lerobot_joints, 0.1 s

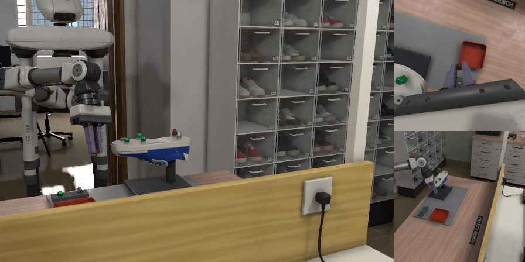R joints 35 107 -87 78 -87 78 9, 905 67 173, 38 5 -92, 56 -81 18, 14. Torso joints 600. Camera 2117 -28 479, -93 30 -21, 30 95 1
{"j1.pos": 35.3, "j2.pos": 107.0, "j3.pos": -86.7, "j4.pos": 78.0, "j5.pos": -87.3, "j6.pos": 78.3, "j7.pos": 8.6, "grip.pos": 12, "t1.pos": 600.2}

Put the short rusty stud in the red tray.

{"j1.pos": 38.9, "j2.pos": 103.4, "j3.pos": -88.7, "j4.pos": 80.6, "j5.pos": -94.7, "j6.pos": 68.1, "j7.pos": 14.0, "grip.pos": 0, "t1.pos": 600.2}
